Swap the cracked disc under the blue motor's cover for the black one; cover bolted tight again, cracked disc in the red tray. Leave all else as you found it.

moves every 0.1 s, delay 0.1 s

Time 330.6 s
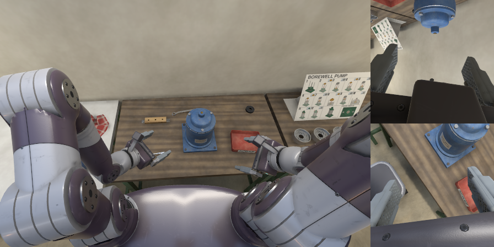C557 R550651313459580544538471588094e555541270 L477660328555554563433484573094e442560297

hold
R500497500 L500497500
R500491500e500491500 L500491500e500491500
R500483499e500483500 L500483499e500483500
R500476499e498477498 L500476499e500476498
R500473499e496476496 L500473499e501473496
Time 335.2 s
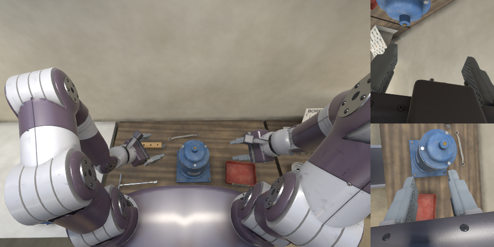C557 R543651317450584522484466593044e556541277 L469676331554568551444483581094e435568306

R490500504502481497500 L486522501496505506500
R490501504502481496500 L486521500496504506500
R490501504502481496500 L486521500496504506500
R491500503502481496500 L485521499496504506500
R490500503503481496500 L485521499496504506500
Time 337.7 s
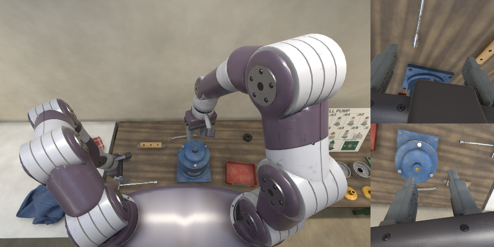C557 R508653331492599490410488457044e533545293 L427730322525596507485496599094e412604317

R478497504506482497500 L486514492497504505500
R478497503506482497500 L488511493498503504500
R479497502506483497500 L491509494498502503500
R483497501505487498500 L492507495499502503500
R488497500503491499500 L493507495499502503500
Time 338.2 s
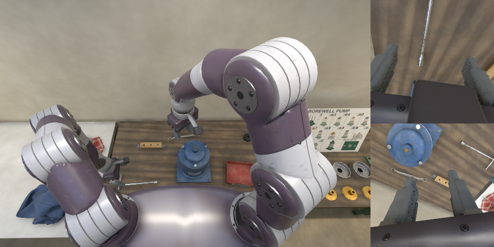C557 R497651333500600499427499432044e526546292 L421736319520598502491499600094e410610317

R494498500502495500500
hold
R501499499 L501499499
hold
hold
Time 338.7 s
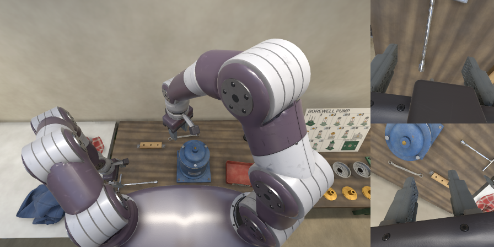C557 R495651333500600500430500429044e525546292 L420737319518598502492500600094e409611316

hold
R502499498 L502499499
L502498498
R502499498 L502498498
R502499498
L501499500500500501500
hold
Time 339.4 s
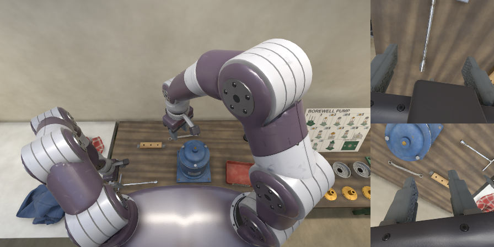C557 R495651333500600500430500429044e526546292 L420737318518598502492500600094e410610316

L505505499500500500460
L512515498500500500460
L520527497500499500460
L527537497500499500482
L527543497
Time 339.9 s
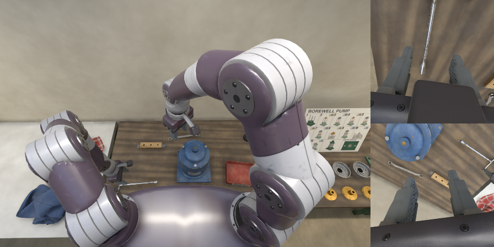C557 R495651333500600500430500429044e526546292 L424743318518598501492500600049e414617317

L524545498
Re500499500 L516541498e519542494
L507533499
L502523499
L500513500
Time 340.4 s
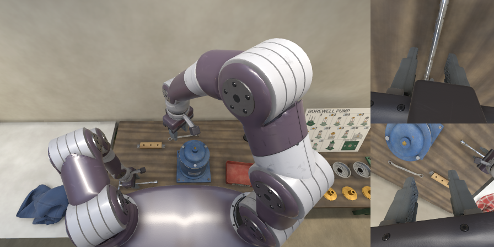C557 R495651333500600500430500429044e525546292 L434766317518598501491501600041e423641315

L500506500
hold
hold
hold
hold
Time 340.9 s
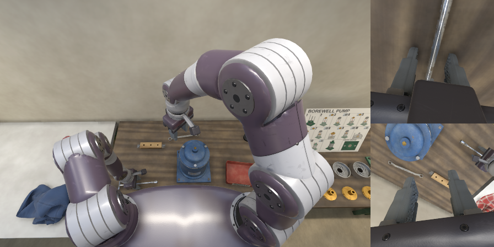C557 R495651333500600500430500429044e525546292 L434769317518598501491500600041e424643315

L501499500500500501460
hold
L501499499
hold
L501492499
L501479499
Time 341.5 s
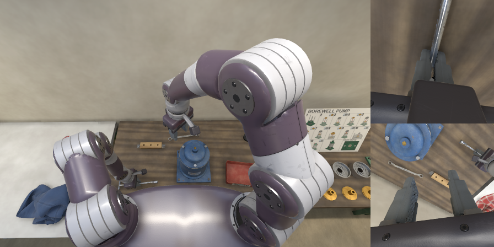C557 R495651333500600500430500429044e525546292 L434769317517599501491500600009e424642315

L500466500
L501457499
L502453499500501499500
L504453499501503498500
L506460499503507497500
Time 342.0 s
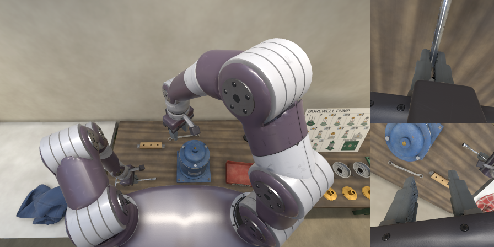C557 R495651333500600500430500429044e525546292 L434749317517598502492499600009e424621315

L510471500505512495500
L512481501507515494500
L513486502508516494500
L514488502509517495500e501495491
L513489503510516495500
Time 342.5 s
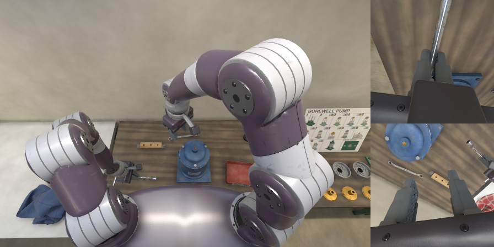C557 R495651333500600500430500429044e525546292 L438738318526596507512490599009e423613314

L513489502510516495500
L512488502510515495500
L512487502510515496500
L512487503511515496500
L512487503512515496500
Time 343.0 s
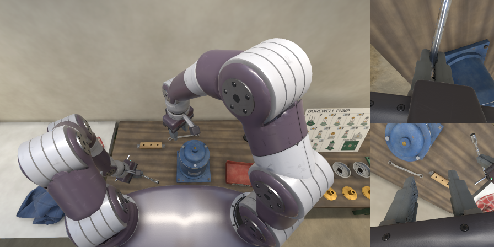C557 R495651333500600500430500429044e525546292 L445732320538591515540468586009e423610309

L512487502512514497500
L512487503513514497500
L512487503513514497500
L511486503513513497500
L510486503514513498500
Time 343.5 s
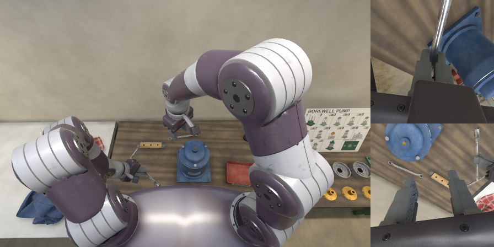C557 R495651333500600500430500429044e525546292 L451726322549584524558448563009e423608306

L511486503514513498500
L511486503514512498500e498498497
L510486503515512499500e495498500
L509486503516511499500
L509486503516511500500
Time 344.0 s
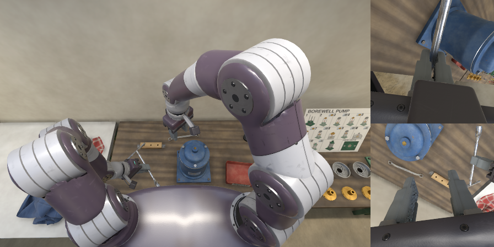C557 R495652333500600500430500429044e525546293 L456720324558575533567434532009e422607304

Re500501500 L509486503516511500500e497499498
Re500501500 L508485503516510500500e496499499
Re500501500 L508486503516509500500e495500500
L507486503517509501500e496500499
L507486503517509501500
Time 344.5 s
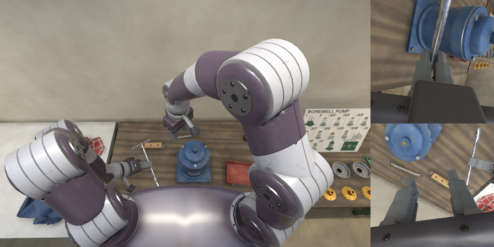C557 R495652333500600500430500429044e525546292 L460713327565564542571429499009e421607303

L507486503517508502500
Re500501500 L506486503517508502500e496502499
L506486503518507502500e496502499
L505486503518506502500e497503497
L504486503518506503500e497503498
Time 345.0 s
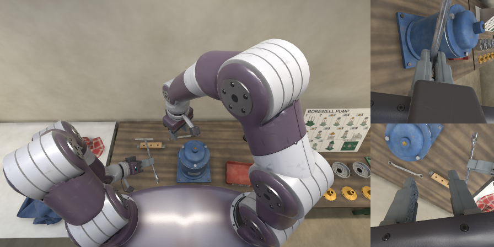C557 R495652333500600500430500429044e525546292 L463706329569551551571437467009e420607301

L504486503518506504500e496502499
R495500499 L504486503518505504500e498503498
R485502499 L503486503518504504500e496504498
R475503498 L502486503518503504500e495504499
R469504498 L501486503519503505500e497505498
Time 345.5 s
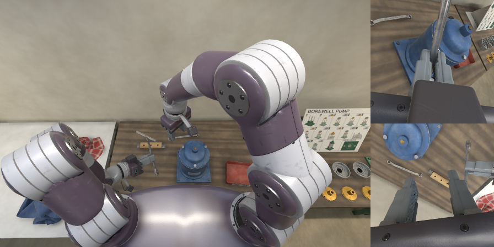C557 R490652333500600500430500429044e521548293 L464699331571538559570458443009e417608301

R467504499 L500486503519502505500e498504497
R466504499 L500486502518502505500e497505498
R466504498 L501486502518501505500e495505500
R467504498 L501487502517501506500
R469503498 L500489501515500505500
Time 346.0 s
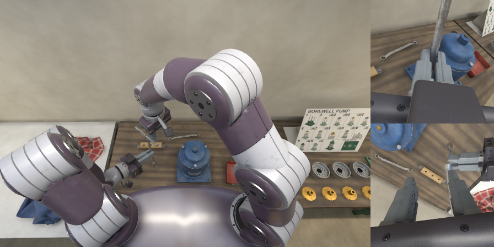C557 R473654333501600500430500429044e511554296 L464692333570524567571486431009e416610300

R474503499 L499491500511500504500
R483502499 L500494500507500502500
R492500499 L501496500504500501500
R499499499 L502498499
hold
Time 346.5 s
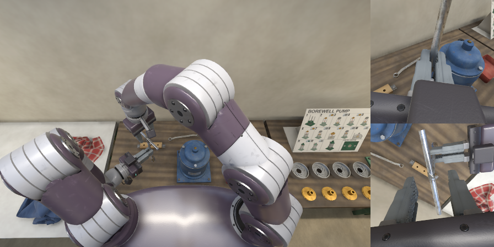C557 R463656333500600500430500429044e506558297 L463689334569517570571500430009e417611299

hold
hold
R502509499500499500500
R503519500
R503523500
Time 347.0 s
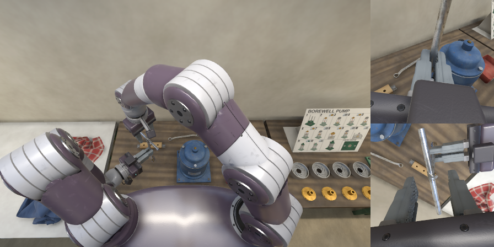C557 R463658333500600500431500428044e505559298 L463689334569517570572500430009e416611299

R502520500
R501512499
R501503498
hold
hold
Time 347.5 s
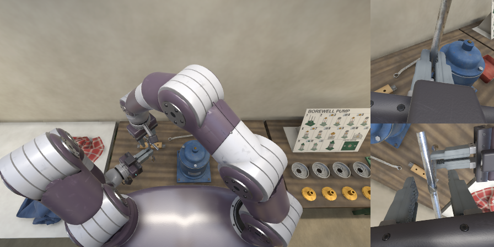C557 R463666333500600500431500428044e503562299 L463689334569517570571500430009e416611299

R501499499500500500460
R501499500500500500460
R501499500500500500467
hold
hold
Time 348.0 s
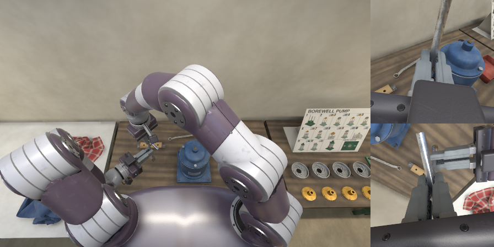C557 R463666333500600500431500428009e503562300 L463689334569517571572500430009e416611299

hold
L501499498500500501540
L501499499500500501540
L501499499500500500536
L501499499500500500500
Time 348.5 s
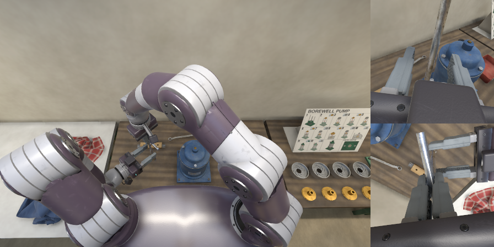C557 R463666334500600500431500428009e503562300 L463689334569517570572500430049e416611299

hold
hold
R503498500500497500500 L497498494
R505497502500494499500 L490497487
R508497504500490499500 L482495479
R510496507500485499500 L476493473
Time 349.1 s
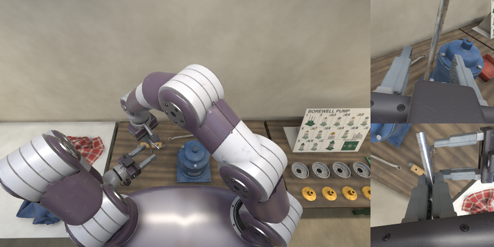C557 R464665334501600500434500425009e503562300 L461688331569517571572500430056e414610296

R512496508501483499500 L474492470
R513495509501482498500 L474492470
R514495509500482498500 L477493473
R514495509500482498500 L481494478
R514495509501482498500 L488496486
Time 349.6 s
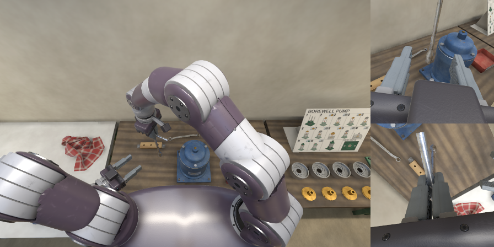C557 R470664339504600500459502409009e506562302 L448685318568517571572500431056e402607278

R513496509501481498500 L495498494
R513496509500481498500
R514496509500482498500
R514495508500482498500
R514496507500482498500
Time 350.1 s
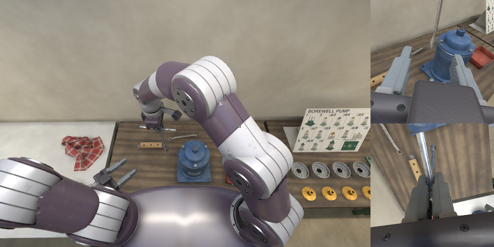C557 R476662344507600502492503400009e509561304 L445684315569517571572500430056e400606274

R513496507500482498500
R512497507501482497500
R511499507501483496500
R508502506501483494500
R506503505501484493500
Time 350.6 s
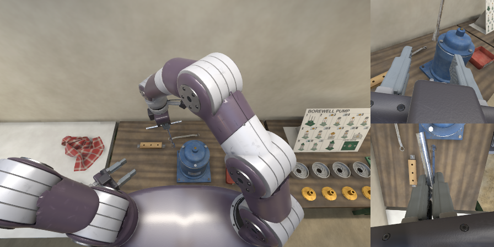C557 R482662349511599506528502404009e511561305 L444684315569517571572500430056e400606274

R504505503502484493500
R503505502502487494500
R503504500501490495500
R503501499500494496500
hold
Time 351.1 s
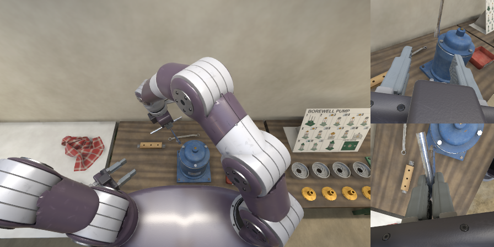C557 R484665351521597511550500413009e508563305 L445684315569517571572500430056e400606274

hold
R504500494501500501500
R506501488502499500500
R508501485
R507501485
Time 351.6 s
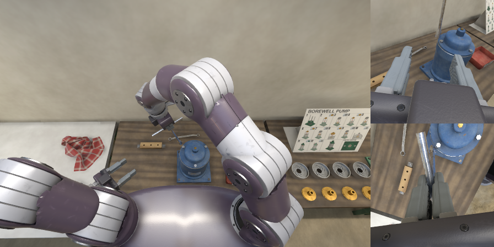C557 R485665349521597513551501414009e508562304 L445684315569517571572500430056e400606273

R505503491
R503504496 L501499499
R502505499
R501504500
R501502499
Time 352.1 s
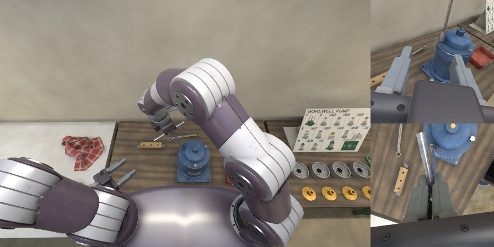C557 R487668345521597513552500414009e508561303 L444684315569517571572500430056e400606274

hold
R501499499501500500500
hold
hold
R501499499
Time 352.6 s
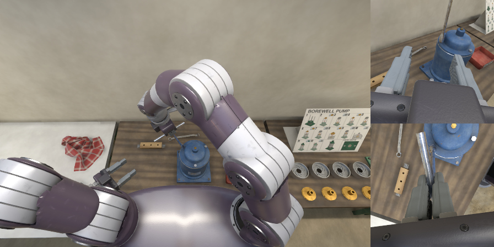C557 R487669345522597514551501414009e508562303 L444684315569517571572500430056e400606274

R501500499
hold
hold
R502499499
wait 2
R501500499
R501501499
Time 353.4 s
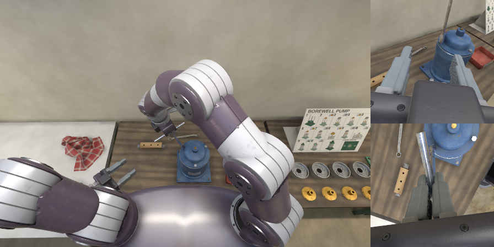C557 R487669345521597514551501414009e508562303 L444684315569517571572500430056e400606274

hold
hold
hold
R502499500
R503498500
R505497501
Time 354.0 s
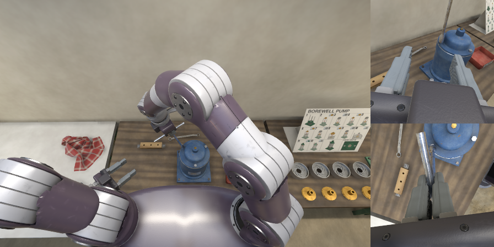C557 R487669345522597514551501414009e508562303 L445684315569517571572500430056e400606274

R506497502
R507498502
R506498502
R505499501501503499500
R504499500502505500500
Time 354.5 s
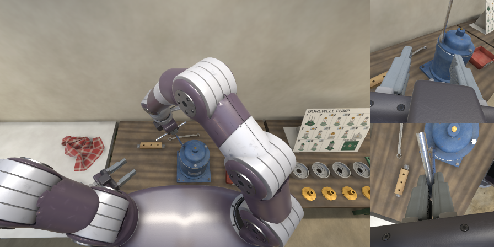C557 R489669347521597513551501414009e509562304 L444684315569517571572500430056e400606274

R507498502499498502500
R512497506496492504500
R516497508495497507500
R518497509496505509500
R516498508496503507500
